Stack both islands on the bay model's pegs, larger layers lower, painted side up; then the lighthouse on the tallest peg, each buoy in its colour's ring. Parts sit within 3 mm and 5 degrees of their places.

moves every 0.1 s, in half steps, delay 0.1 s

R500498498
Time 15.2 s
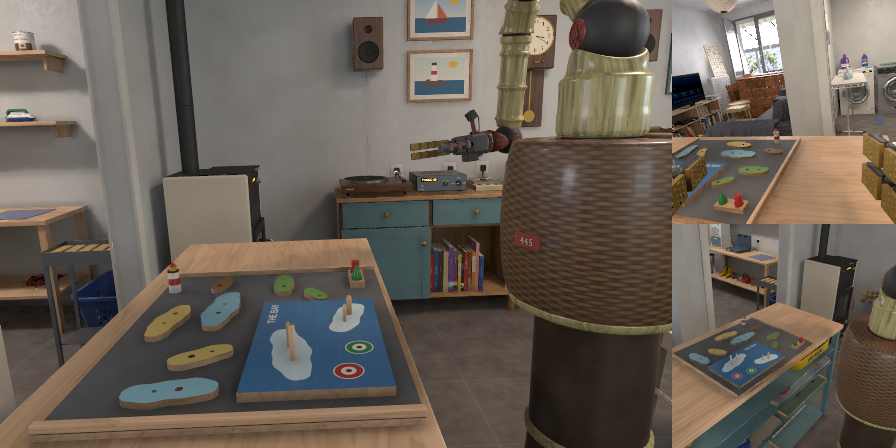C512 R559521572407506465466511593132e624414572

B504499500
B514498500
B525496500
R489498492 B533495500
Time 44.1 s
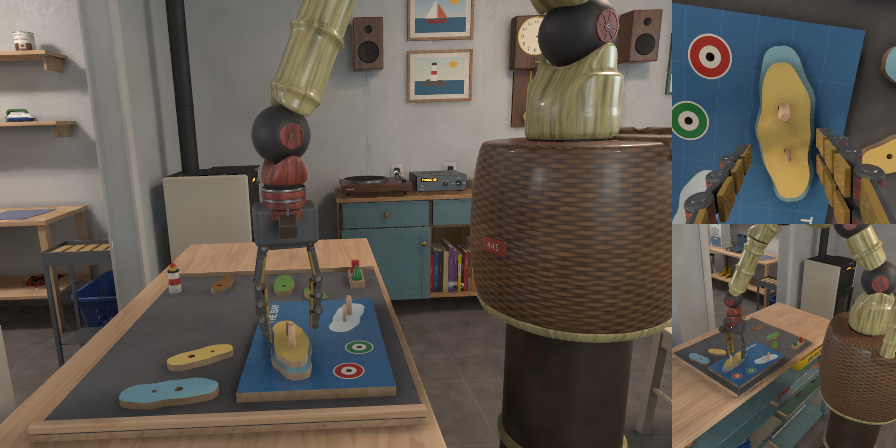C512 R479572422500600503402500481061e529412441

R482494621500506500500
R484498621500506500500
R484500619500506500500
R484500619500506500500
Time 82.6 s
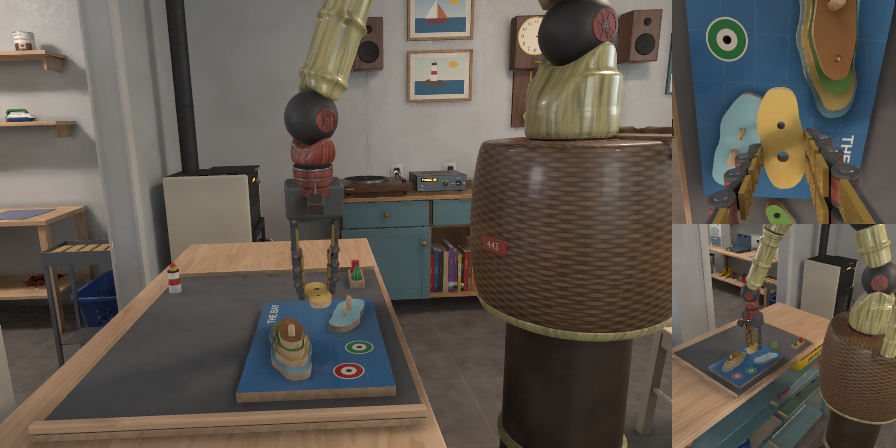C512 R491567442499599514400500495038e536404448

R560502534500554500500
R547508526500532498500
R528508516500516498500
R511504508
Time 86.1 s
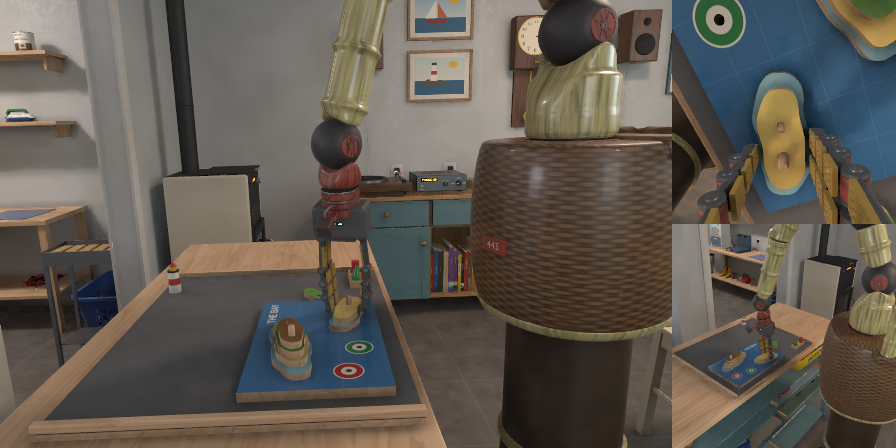C512 R502577449505599512404501529048e535410452

R502474502
R496460512500488502500
R485452534502466500500
R475454553500448500500
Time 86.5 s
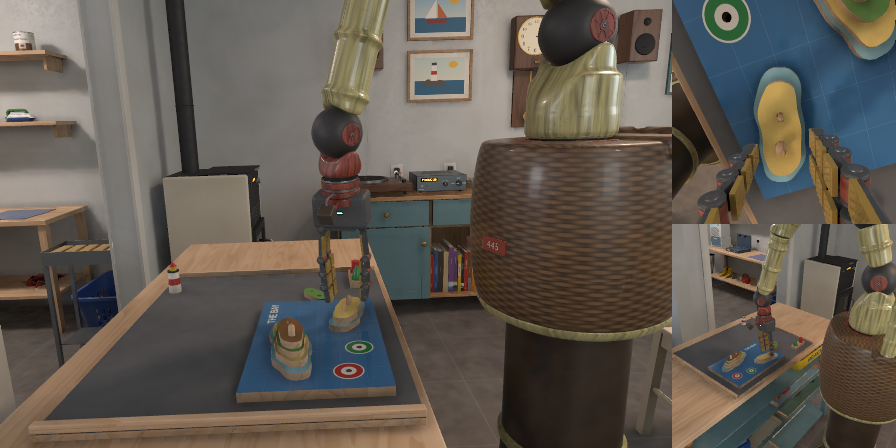C512 R502572451503599513403500523048e537406453

R471472563500440500500
R469488564500438500500
R469494564502438500500
R469498566502438500500
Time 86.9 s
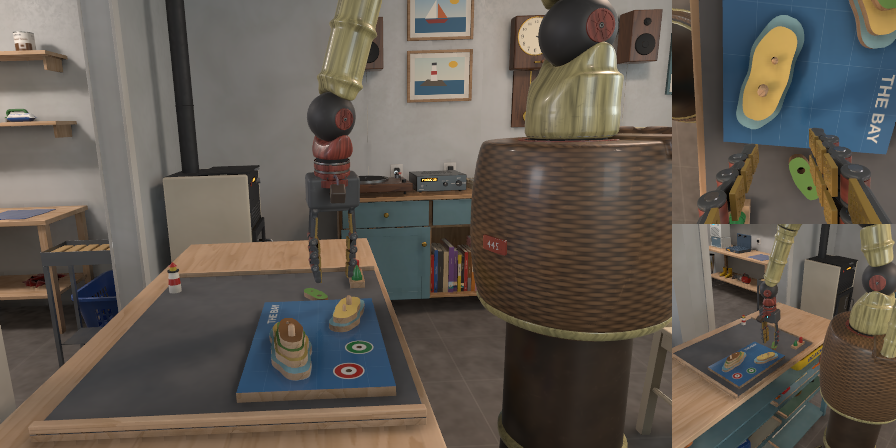C512 R495566464498599512402500479048e537401461

R469502568502440502500
R471506563502452502500
R480510546502474500500
R489512525502490500500
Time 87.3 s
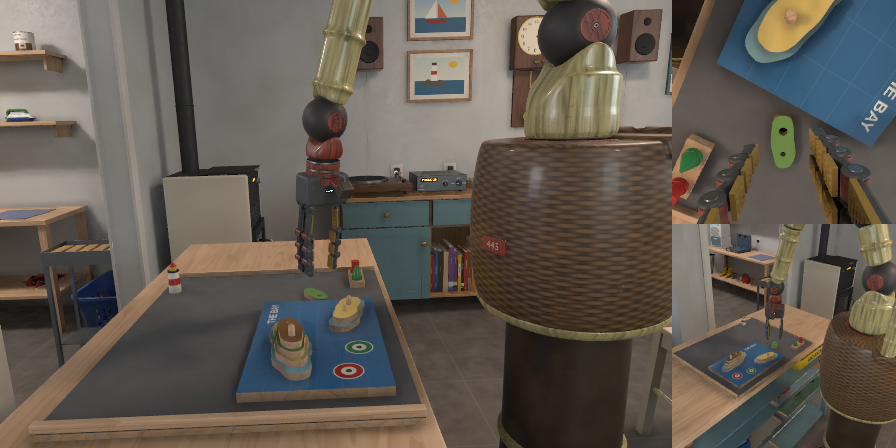C512 R489568478493599511418500443048e533401471

R497504508
R502498500
hold
Re488500500
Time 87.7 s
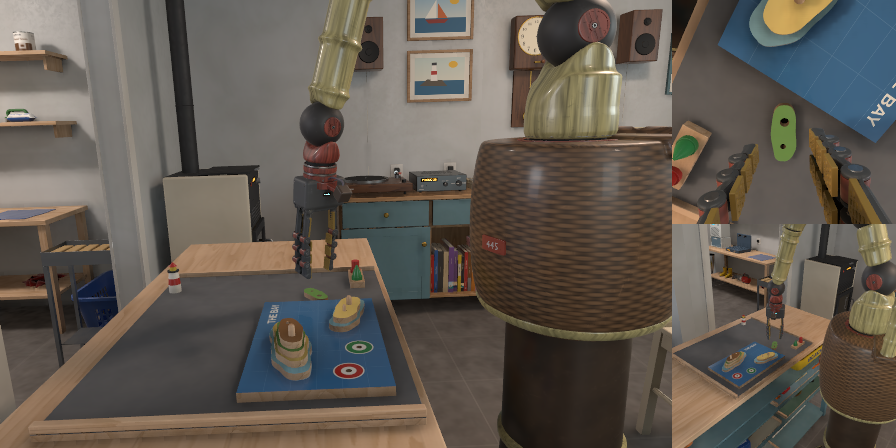C512 R488570480492599511419500442048e532403473

hold
hold
hold
hold
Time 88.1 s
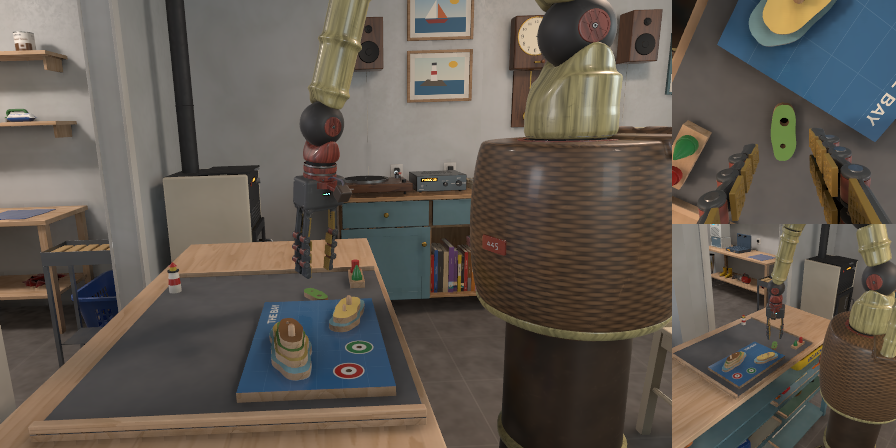C512 R488570480492599511419500442048e531403473

hold
R504496499
hold
hold
R502498498
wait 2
R502506502
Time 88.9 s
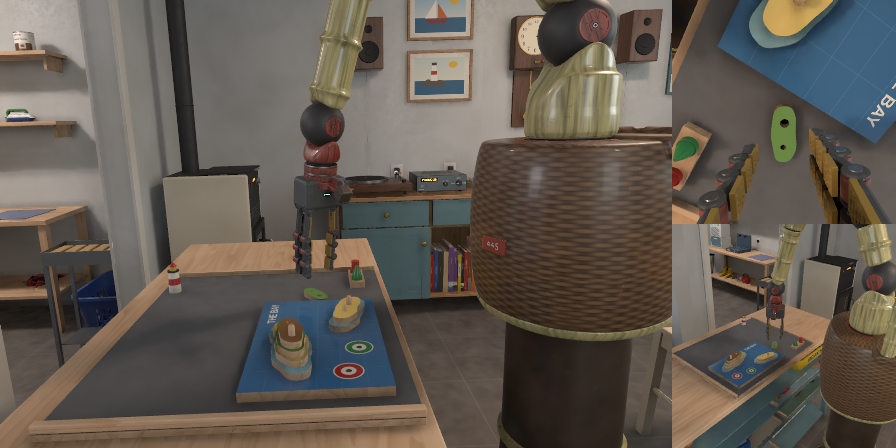C512 R488570480492599511419500442048e531403473

R501518504
R499536504
R497548504
R499544504
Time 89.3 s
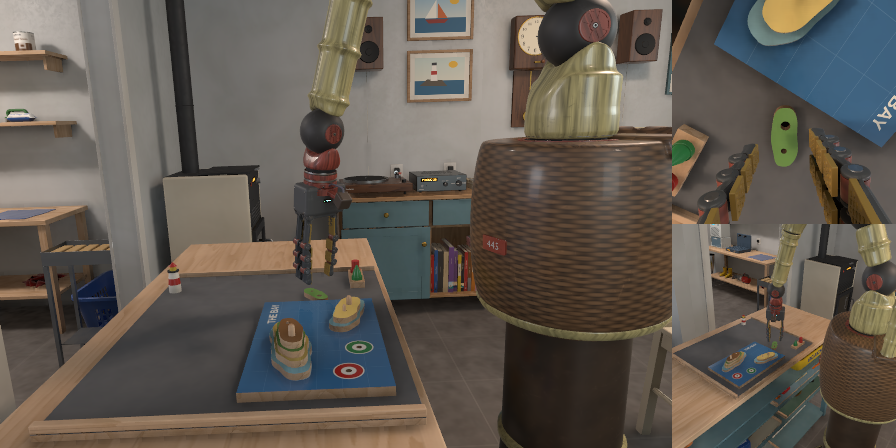C512 R487574480493599511419501442048e530407473

R502532502
R502518500
R506510499
hold
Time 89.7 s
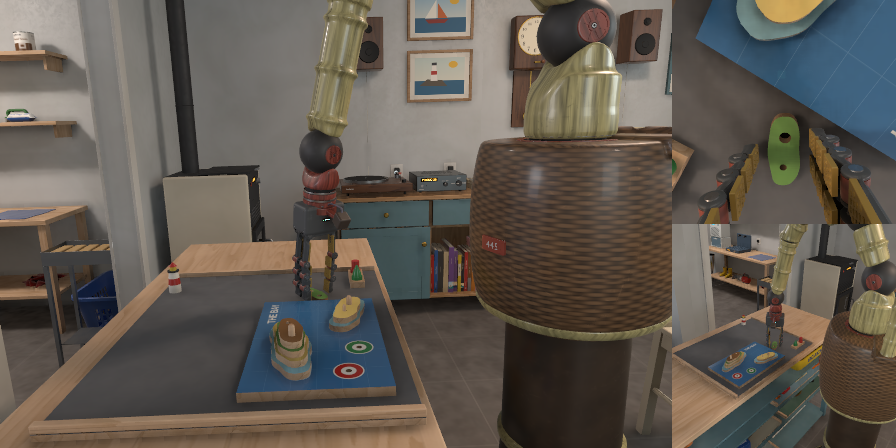C512 R487582481493599511419501442048e527414473

hold
R502498500
hold
hold
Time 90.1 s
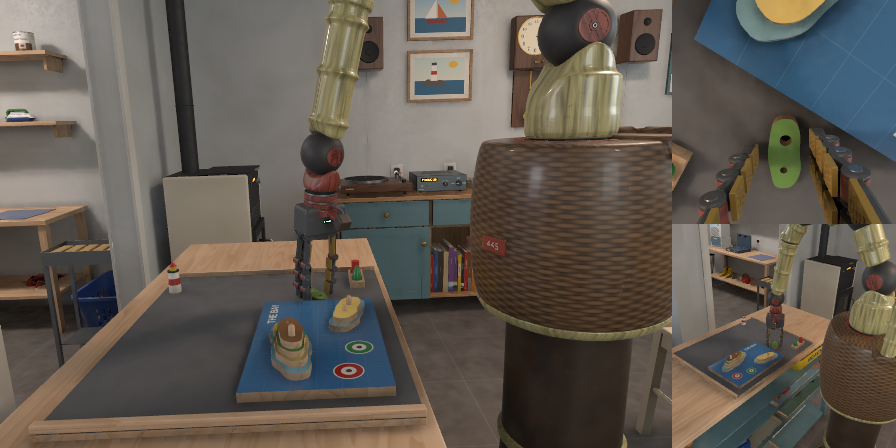C512 R487583481492599511419500442048e527415473

hold
R502496498500500500470
hold
hold
hold
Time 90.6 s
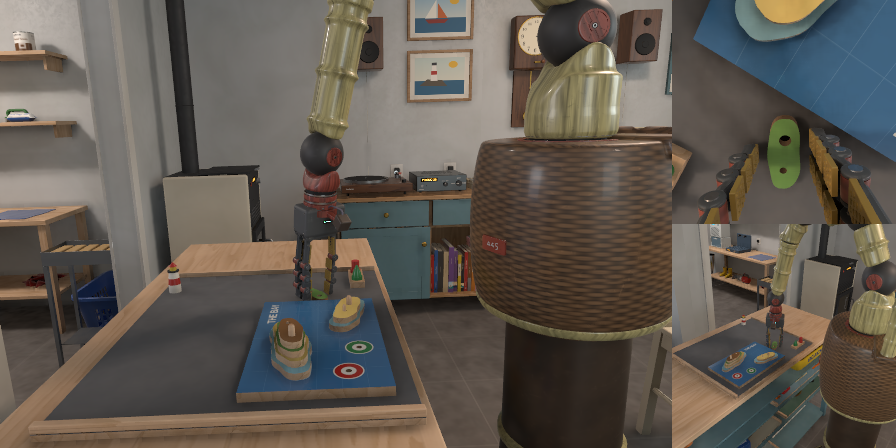C512 R487583481493599511419501442048e527415473

hold
hold
hold
hold
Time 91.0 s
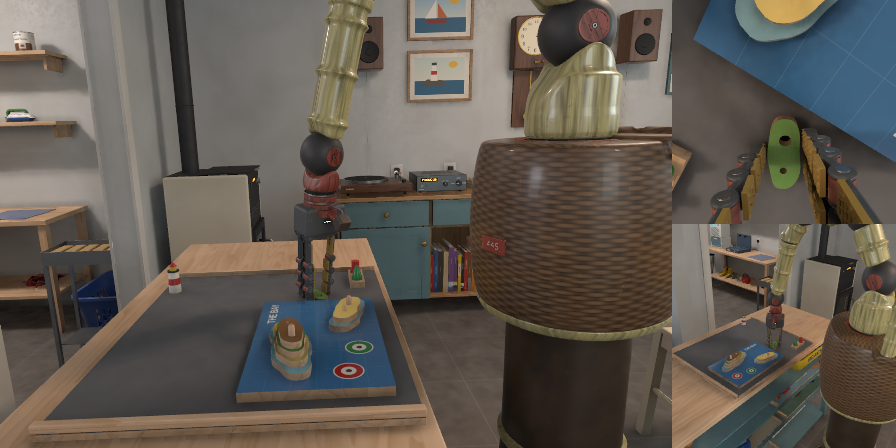C512 R487583481493599511419501442031e527415473

hold
hold
R502494500
R502488500
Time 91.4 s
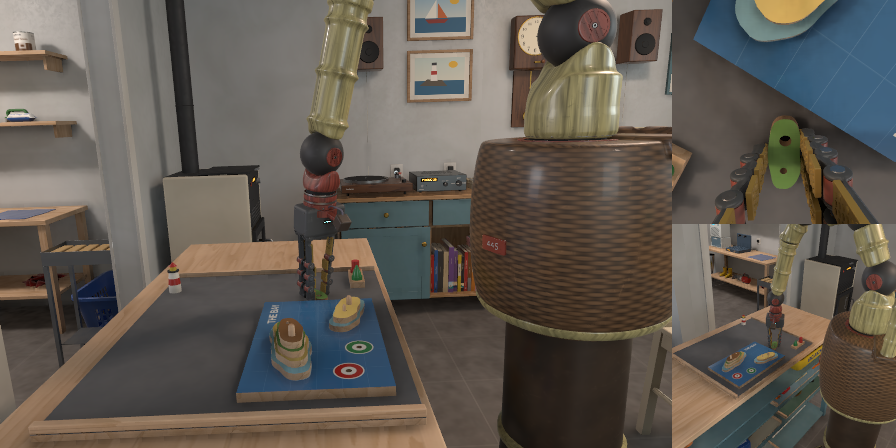C512 R487583481493599511419501442030e527415473

R504476501500496500500
R504462499500488500500
R505454493500472500500
R508454487500452500500
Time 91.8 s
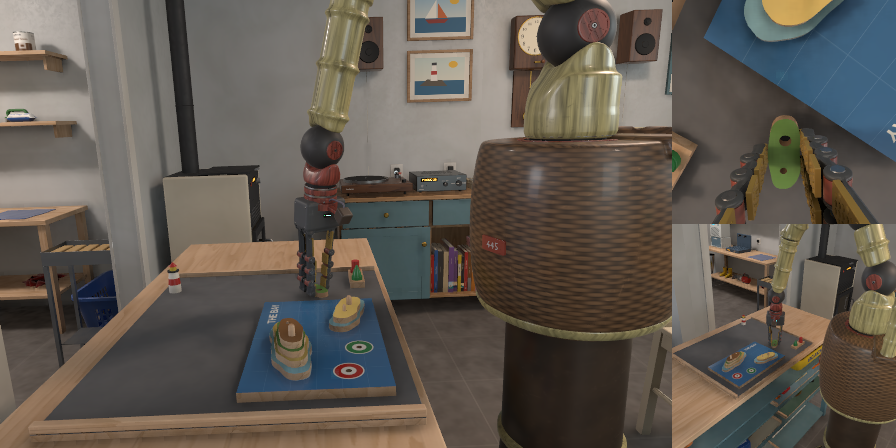C512 R487579481492599511421500438030e528411474

R511460479500440500500
R513468476500436500500
R516476472500434500500
R516482470500434500500
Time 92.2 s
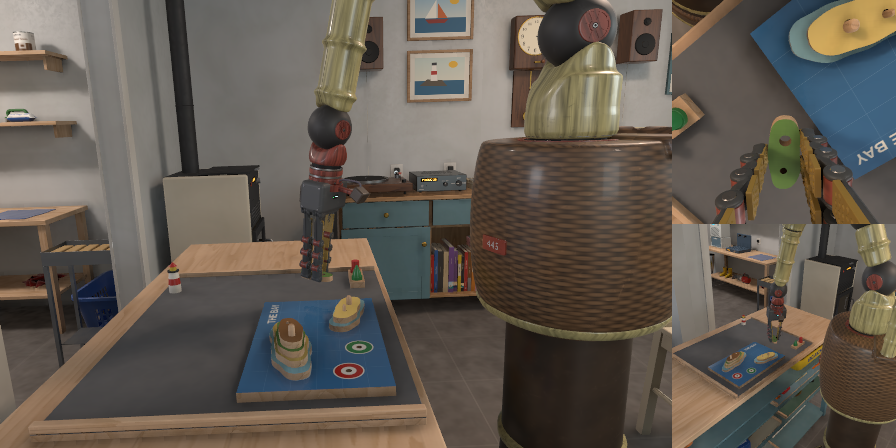C512 R489570477488599507452500412030e530402473

R516486468500434500500
R518488468500434500500
R518492468498434500500
R518496468498434500500
